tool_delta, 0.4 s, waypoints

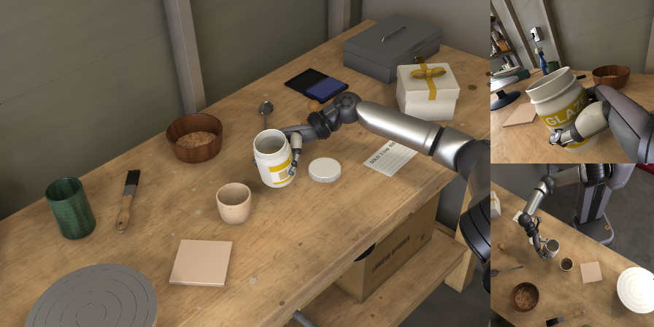R -4 750 889, -45 47 -76, -86 -1 50, 69, tips 12 -2 104, 17 81 106, 3 79 106, -11 79 103. Camera 1724, -6 64 77, 100 9 0

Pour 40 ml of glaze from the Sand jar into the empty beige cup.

R492539493484473506485t503547494i500476501m501478496r501491500
